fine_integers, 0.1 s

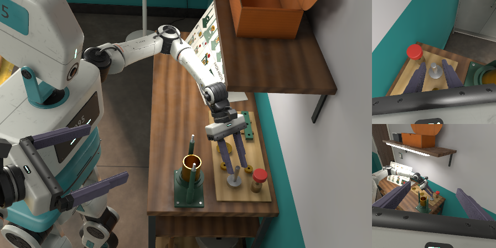R 330 -170 535, 46 85 -27, 87 -49 -7, 128. L 556 252 103, 51 -39 -76, -60 -80 0, 45. Base. Camera 624 -578 1154, -21 65 -73, 93 37 7
32975,-17010,53457,-18266,-10037,-13302,12800,55606,25166,10275,26183,-8733,9571,4524,0,0,0

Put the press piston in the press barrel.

32961,-17009,53459,-18263,-10038,-13302,12800,55624,25168,10275,26189,-8731,9588,524,-25,-2,1
